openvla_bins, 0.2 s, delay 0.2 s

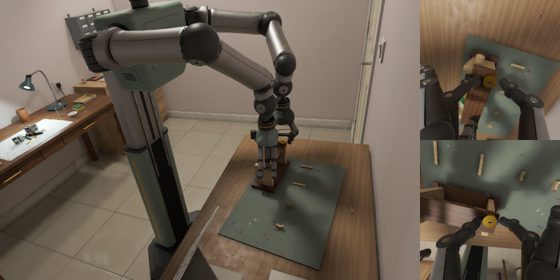R 219 78 1042, 15 85 51, -21 53 -82, 33, tips 0 -26 145, 23 102 130, 0 24 146, -23 102 130. L 299 1 1148, 15 85 51, 94 4 -34, 33, tips 0 26 145, 23 -99 132, 0 -24 146, -23 -102 129. Base. Camera 762, -15 -85 -51

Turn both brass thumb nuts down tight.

128 128 128 125 105 115 66 128 128 128 128 128 128 128 128 128 128 128 128 128 128 128 124 106 115 67 128 128 128 128 128 128 128 128 128 128 128 128 128 128 128
